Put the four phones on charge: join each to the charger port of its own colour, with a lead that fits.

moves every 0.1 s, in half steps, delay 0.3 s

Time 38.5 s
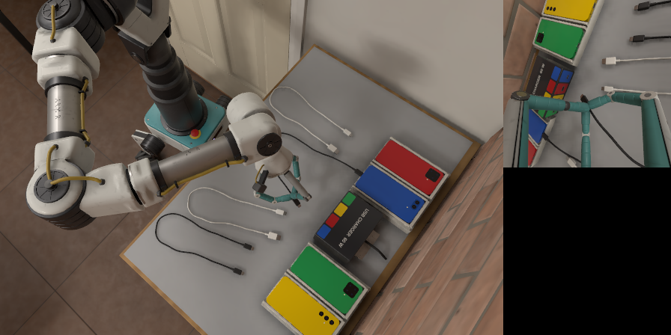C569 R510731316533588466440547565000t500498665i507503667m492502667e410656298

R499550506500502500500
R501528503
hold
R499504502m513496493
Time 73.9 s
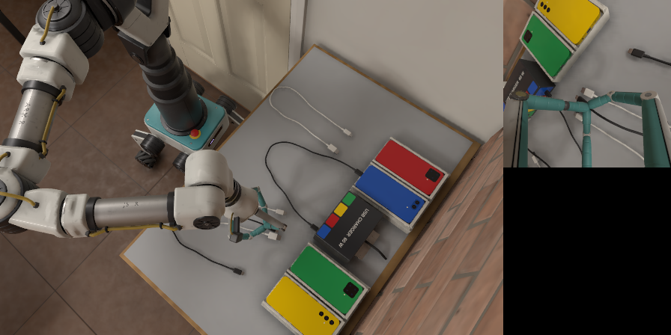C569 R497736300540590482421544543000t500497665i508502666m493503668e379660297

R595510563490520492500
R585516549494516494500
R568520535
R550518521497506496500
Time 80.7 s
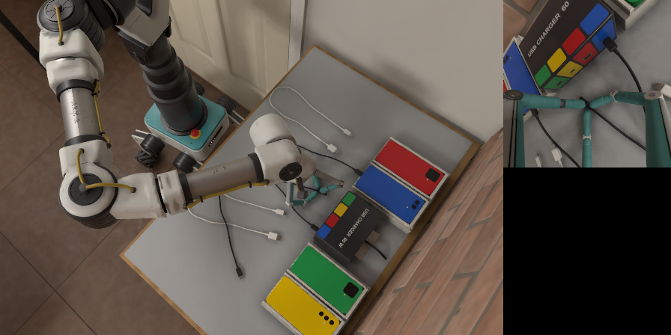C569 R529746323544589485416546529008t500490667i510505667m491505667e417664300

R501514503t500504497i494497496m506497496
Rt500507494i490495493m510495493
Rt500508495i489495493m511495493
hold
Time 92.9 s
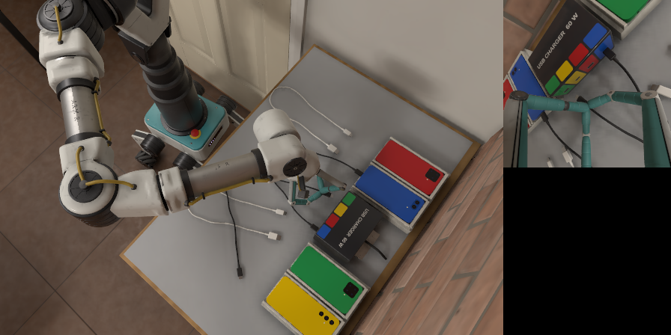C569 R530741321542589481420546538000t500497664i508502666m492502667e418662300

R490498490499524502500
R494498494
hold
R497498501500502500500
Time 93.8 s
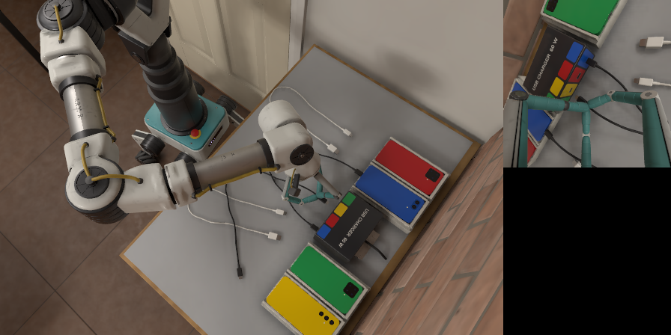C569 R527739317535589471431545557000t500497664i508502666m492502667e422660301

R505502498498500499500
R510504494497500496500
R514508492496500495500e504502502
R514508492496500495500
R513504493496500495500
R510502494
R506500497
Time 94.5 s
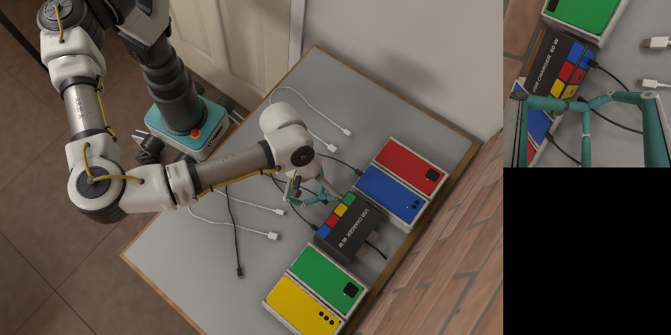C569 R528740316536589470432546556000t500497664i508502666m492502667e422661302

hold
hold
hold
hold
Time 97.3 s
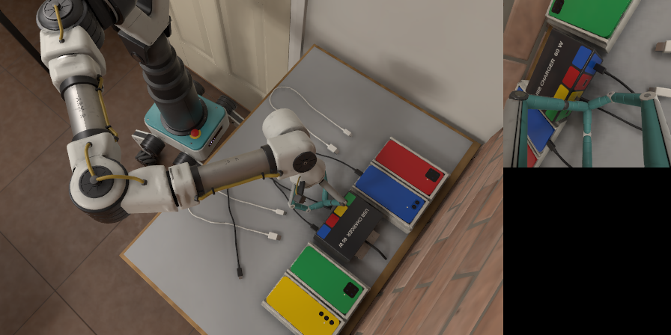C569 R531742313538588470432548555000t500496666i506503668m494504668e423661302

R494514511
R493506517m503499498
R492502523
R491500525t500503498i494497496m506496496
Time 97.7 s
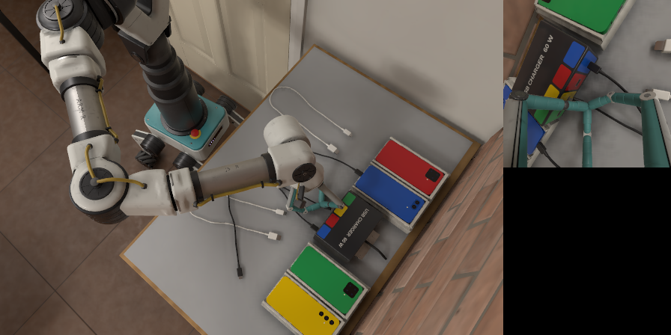C569 R529746313534590474428543554000t500496666i506503668m494504668e422663302

R490498526t500505497i492496495m507496495
R491498525t500505497i492496495m508495495
R494496519t500506498i491495495m509495495
Rt500506497i490495494m509494494
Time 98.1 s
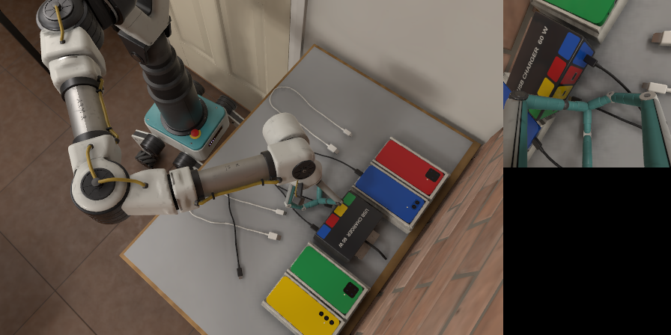C569 R528746316534591475427542554000t500496665i506503667m495503667e422663302

Rt500507497m510494494
Rt500507496i489494493m510494493
hold
hold
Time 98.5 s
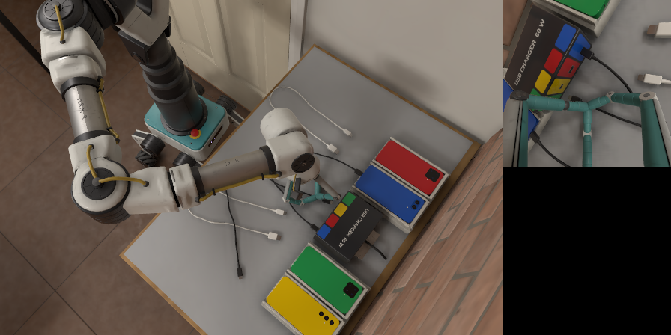C569 R527746319534591475427542554000t500497665i506503667m495503667e423663302

R499498502
hold
R499494502t500505497i490495494m509494494
R498488504498498499500t500498500i498499497m502498497
R498478504498494499500t500488502i506504500m493504500
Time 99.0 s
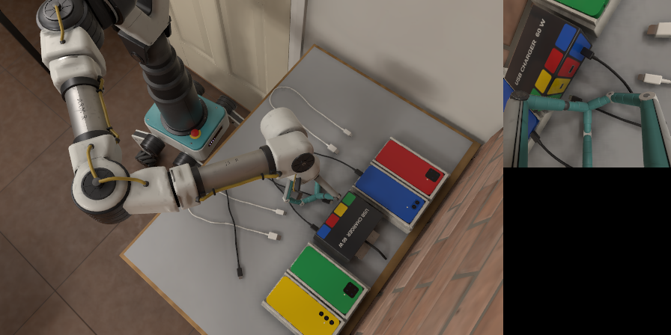C569 R527746319534591475427542554000t500497665i506503667m495503667e423663302

R495468504497490496500t500485502i510507500m489506500
R493462505497488496500i509506501
R492458507497486494500i505503501m495503501
R491460509497486494500
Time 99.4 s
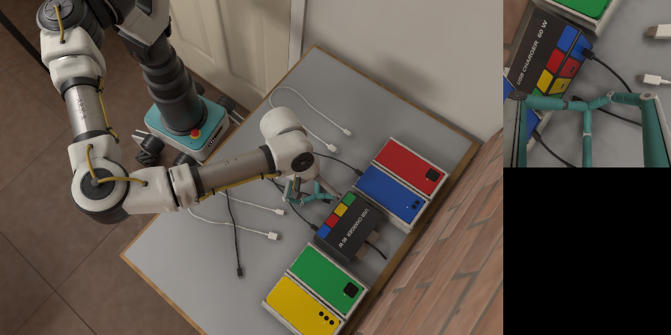C569 R527746319534591475427542554000t500495665i506503667m495503667e422663302

R491464509496488495500
R492472507496492498500
hold
R497492505500498500500
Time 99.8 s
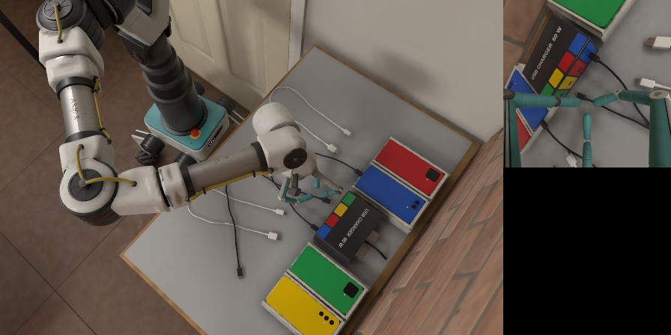C569 R526739320539589476425546547024t500482667i516509667m484509667e418661300

hold
hold
hold
hold
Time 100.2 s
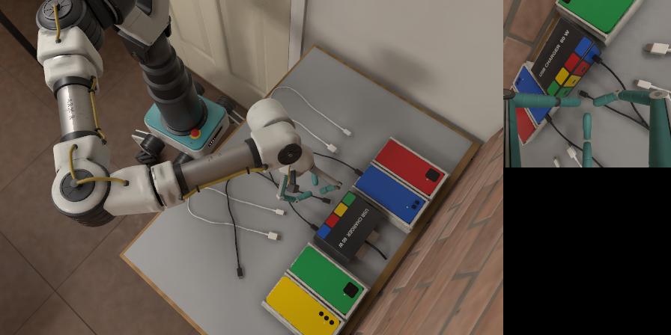C569 R526736320541588476423547544024t500482667i516509667m484509668e416660300

hold
R506510497500490500500
R516524491500480500500
R524538486500474500500
R524544486500474500500
R519542490500480500500
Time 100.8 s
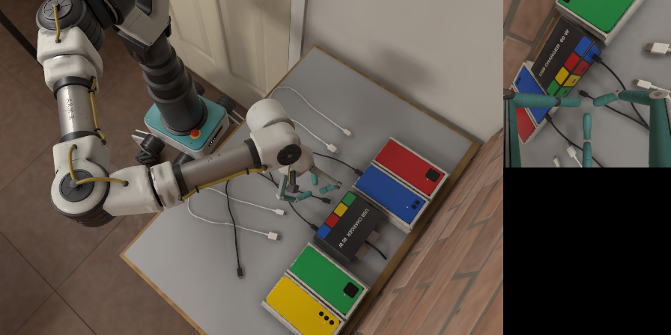C569 R526736320541588477423547543024t500482667i516509667m484509668e416660300

R512534495
R507520499
hold
hold
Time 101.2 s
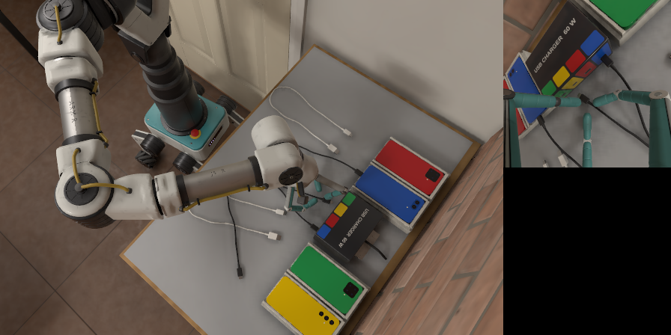C569 R529743318543589483417546532024t500482667i516509667m484509668e416664300

hold
R501502503t500505500i496498500m504498500
hold
Rt500505500i496498500m504498500
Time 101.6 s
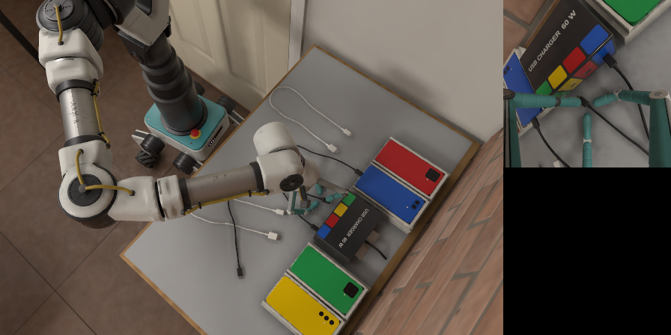C569 R530746318544589484417546530024t500482667i516509667m484509667e416665300

R499502502t500505501i496498501m504498501
Rt500505500i496498501
Rt500505500i496498501m504498501
R499504502t500505500i496498501m504498501
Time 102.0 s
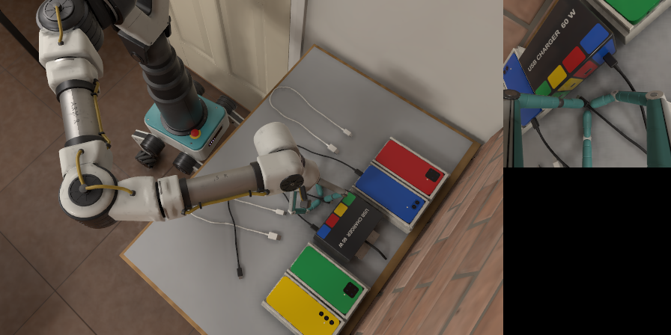C569 R531746318544589484417546530013t500487667i511506667m489506667e416665300

R499506502t500505500i496498500m504498500
R499510502t500505500i500501500m500501500
R500514500t500502498i497499498m503499498
Rt500505497i493496496m507496496
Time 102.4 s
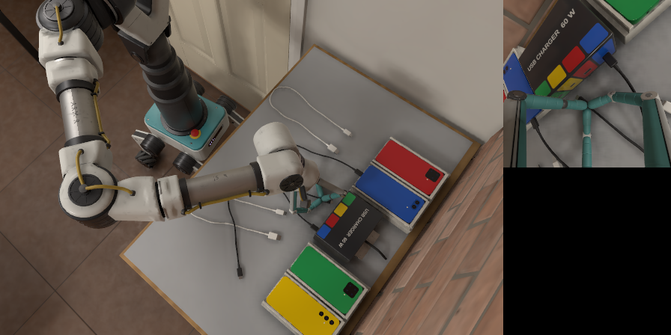C569 R530746318544589484417547530004t500493668i508504668m492504667e416665300

R499514502t500508495i489494494m511494494
Rt500508495i488494493m512494493
hold
Rm512495494
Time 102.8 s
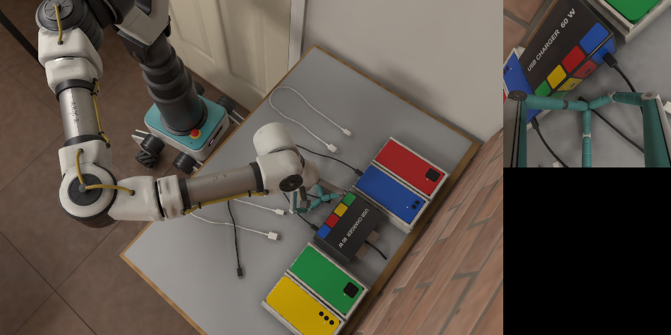C569 R531746318544588484417547530002t500495666i508504667m492504667e416666300

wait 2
R500504500
R500498500e496494498
R500494500
R499486502
R499476502t500505498
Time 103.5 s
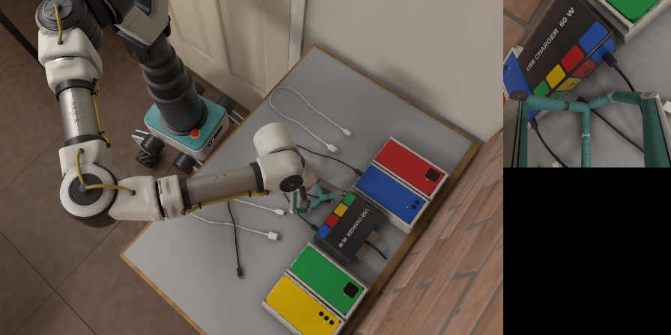C569 R530747318544589484417546530000t500497664i508502666m492502666e417666300

R495466504498502499500
R494466503500514500500
R494470503500526500500
R492476502502536501500
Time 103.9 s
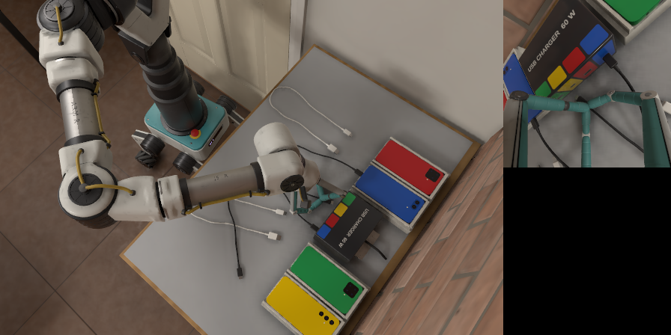C569 R530746318543589484417546530000t500498664i508502667m492502667e416664300

R492480502499538502500
R489486503501540503500
R487490502499536502500
R489494503499526502500
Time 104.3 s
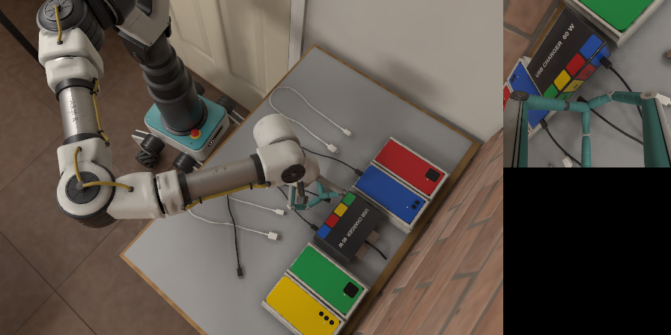C569 R530741317542589481420546537000t500498664i508502667m492502667e417662300

hold
R496496503500506500500
hold
hold
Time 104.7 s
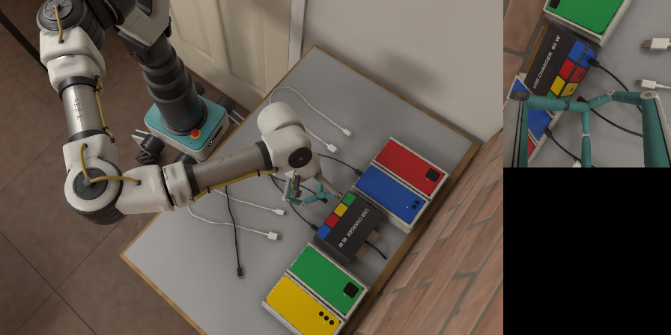C569 R527739317536589472430545555000t500498664i508502667m492502667e421661301

hold
hold
hold
hold
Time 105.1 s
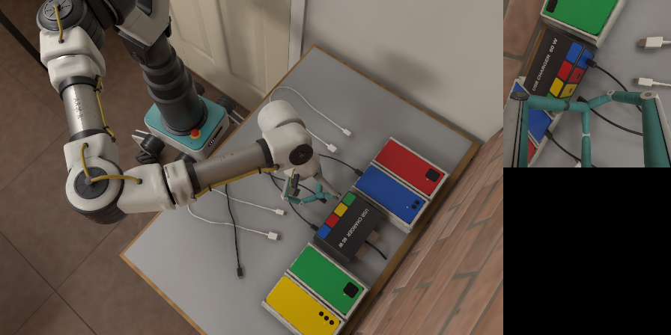C569 R527739317535589471431545557000t500498664i508502667m492502667e421661301

R506502497498498499500
R514506492498496499500
R518510487496496498500
R518508487497496496500
R516506491
R513502493
hold
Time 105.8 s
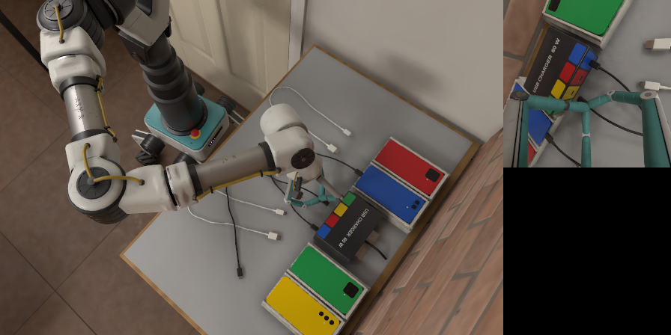C569 R529740315536589471431546555000t500498664i508502667m492502667e422661302

hold
hold
hold
hold
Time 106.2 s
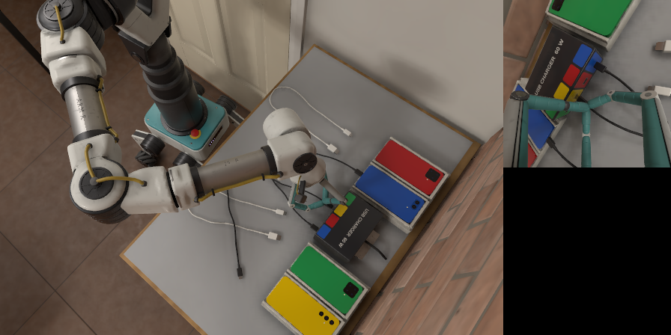C569 R531741314537588471431547554000t500498664i508502667m492502667e423662302

hold
hold
hold
hold
R502496501
R503496499
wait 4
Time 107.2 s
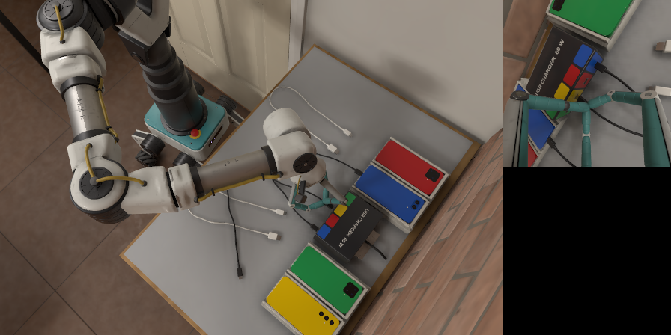C569 R531741314537588471431548554000t500498664i508502667m492503667e423662302

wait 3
Rt500508495i484493490m516493490
R503498499t500509494i483492489m517492489
R504498497i482492489
R506498497
R508498498
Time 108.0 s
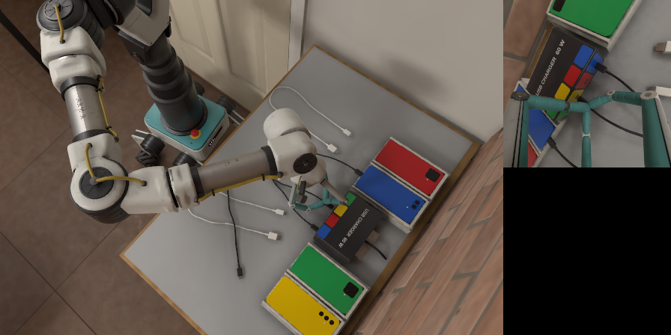C569 R531741313537588471431548554000t500499664i508503667m492503667e423662302

R509498496
hold
hold
hold
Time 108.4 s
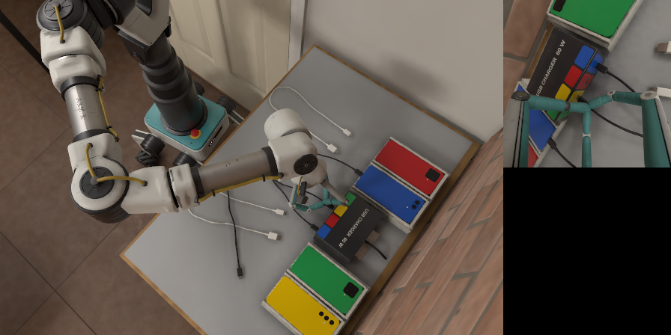C569 R532741313537588471431547554000t500499664i508503667m492503667e423662302

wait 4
R506498497t500510493i480490487m520490487e504494502
R508498493t500510492i479489486m520489486
R511498492
R512498491m521489486
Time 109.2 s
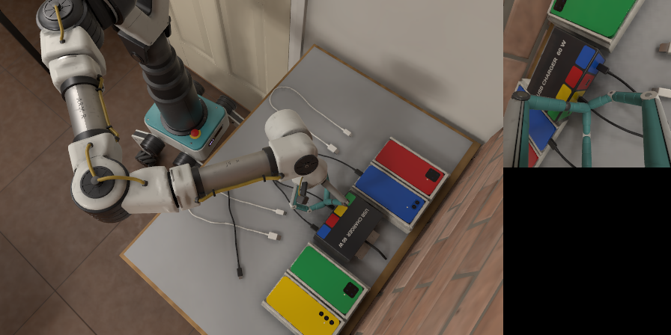C569 R532741313538588471431548554000t500499664i508503667m492503667e423662302

R511498492
R512496491t500510493i479489487
hold
hold
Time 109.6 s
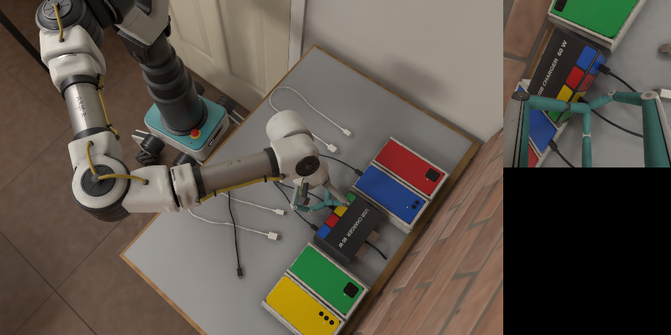C569 R533741312537588471431548554000t500500663i508504666m492504666e424662302

R507498495
R501498498
R499498502500500500500
R495498504
hold
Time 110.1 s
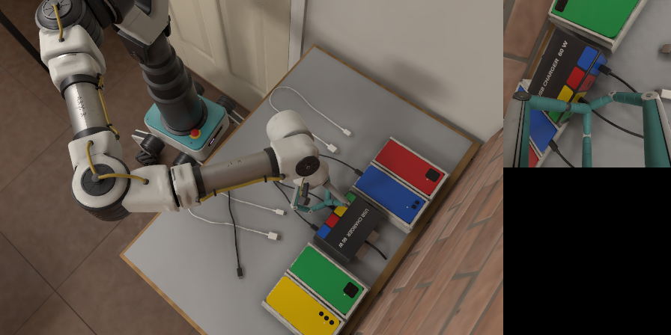C569 R533741312538588471431548554000t500501663i508504666m492504666e424662302

hold
hold
hold
hold
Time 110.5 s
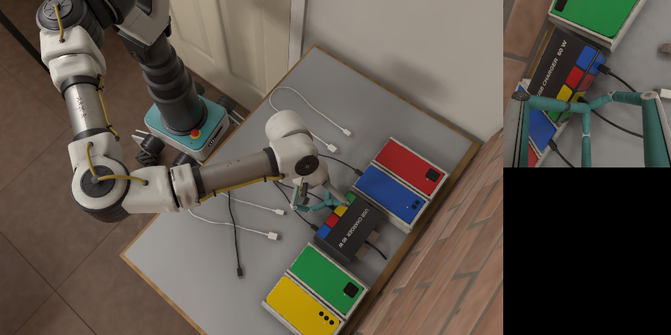C569 R532741313538588471431548554000t500500663i508503666m492503666e423662302

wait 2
R498496504t500508494i481491488m518492488
Rt500498499i492497495m508497495
R495496504t500487503i504504500m497504500
R494494506t500483504i508507501m492507501
R488484509i509508502m491509502
R483472511i505504501m494504501
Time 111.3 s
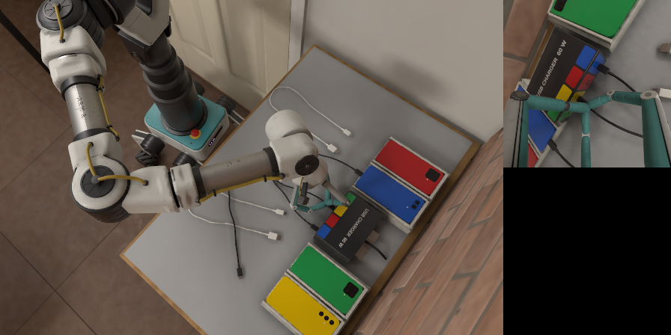C569 R532741313537588471431548554000t500497663i508502666m492502666e423662302

R469460511500496500500
R452456508500490500500m500499500
R426462503500478500500
R404474496499468502500
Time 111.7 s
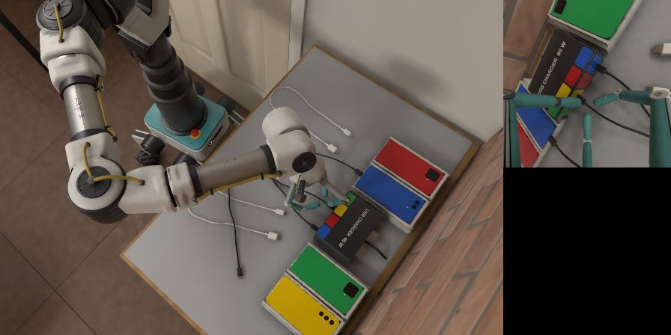C569 R530739314538588471431548554025t500482667i516510667m484510668e422661302

R391484491501460503500
R389490490502458501500
R396496491502462501500
R406498492500468500500
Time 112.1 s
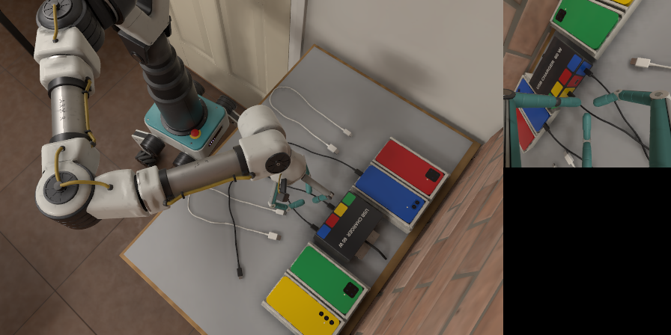C569 R519734314541588475424548545024t500482667i516510667m484509668e410659298

R423500495
R443500496501488503500
R464500499
hold
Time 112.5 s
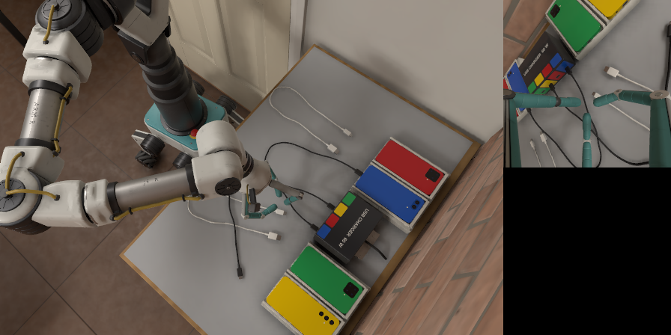C569 R504733312544588484417547530024t500482667i516510667m484509668e388660297

hold
R498498504500500500500
hold
hold
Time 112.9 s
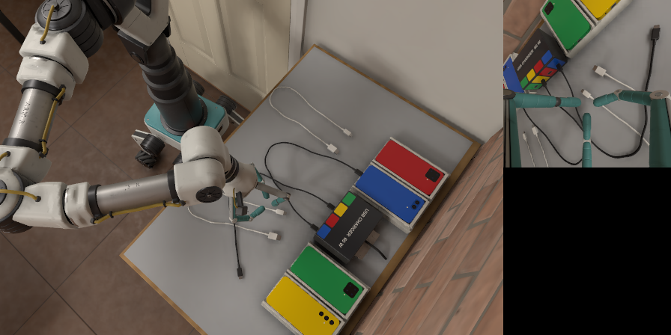C569 R496734312544589486415546526024t500482667i516510667m484509668e379660297

hold
R504508500
R510522499e505504498
R517536498e517504498
R520542497
R520544497498500499500
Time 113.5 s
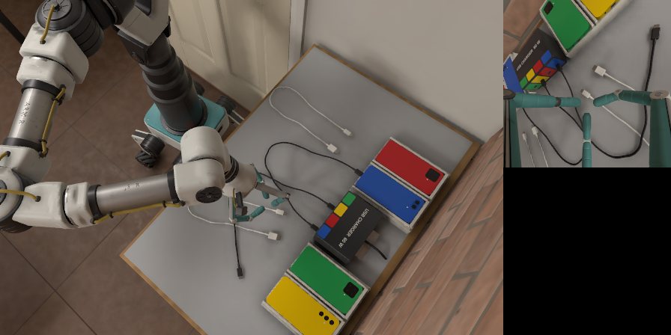C569 R497734312544589486415546526024t500482667i516510667m484509668e379661297

R514542499
R510534499
R506526501
hold
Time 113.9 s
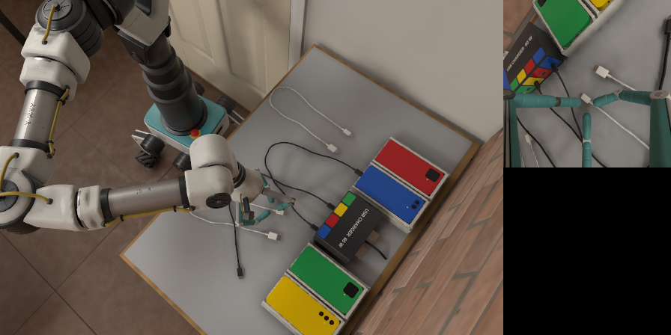C569 R500741311545588486415547526024t500482667i516510667m484509668e383661297

R501506503
hold
Rm500501500
Ri500500501
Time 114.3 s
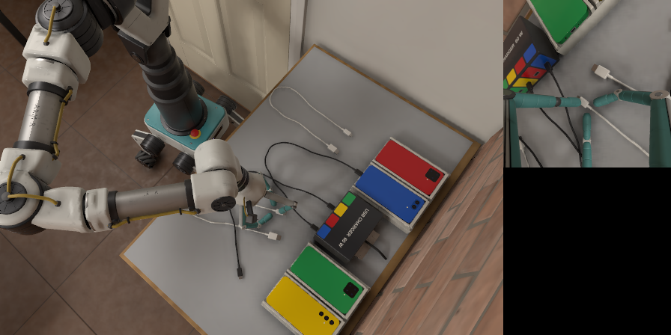C569 R501746310545588486415547525024t500482667i516510667m484509667e385663297

hold
Rt500505500i496498500m504498500
R501502503
Rt500505500i496498500m504498500
Rt500505500i496498501m504498501
Rt500505500i497498501m504498501
Rt500505500i496498501m504498501
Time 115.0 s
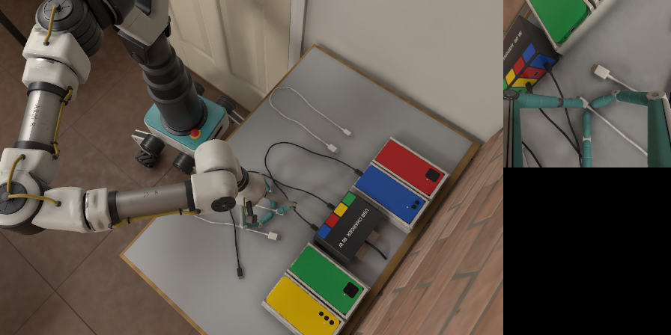C569 R501746310545588486415547526015t500486667i512507667m487507667e385663297

R499502502t500505500i496498500m504498500
R499504502t500505500i496498500m504498500
R499508502t500500499i499500500m502500500
R499512502t500503498i495497497m505498497
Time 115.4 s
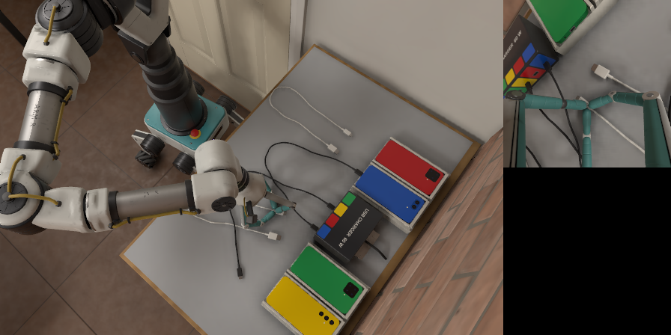C569 R501746310545588486415547526004t500493667i508504667m492504667e385663297

R501514503t500506495i491495494m509496494
Rt500508495i489495494m511495494
hold
hold
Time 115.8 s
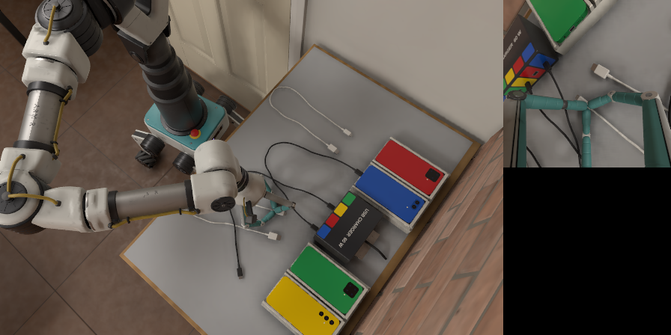C569 R501746311545588486416547525003t500494666i508503667m492503667e385663297

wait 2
R502504501
R502498501
R502492501
R502486501
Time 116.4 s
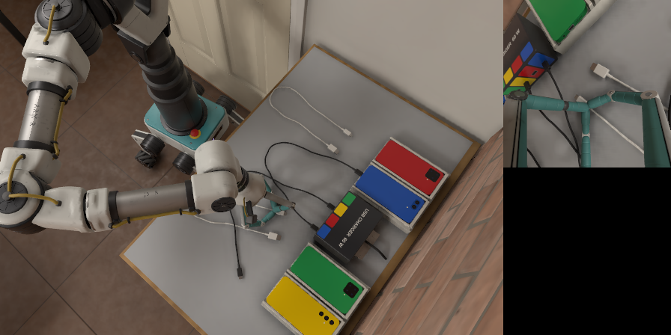C569 R501747311544589486415547526000t500497664i508502666m492502666e385664297

R500474500
R500464500
R499462497
R500464496
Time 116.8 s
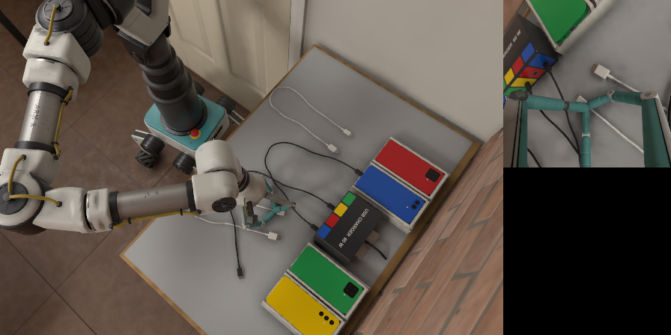C569 R501746310544589486415547526000t500497664i508502667m492502667e385664297

R499474497
hold
hold
R501496503
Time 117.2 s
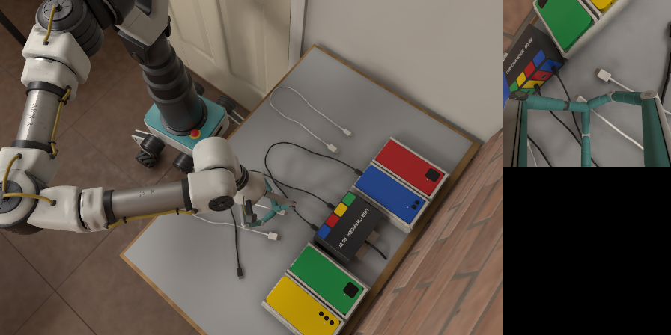C569 R501741309545588486415547526000t500497664i508502667m492502667e384662297

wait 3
R500492491500504500500
R503488479500510500500
R504482463501520498500
R504482452501528498500
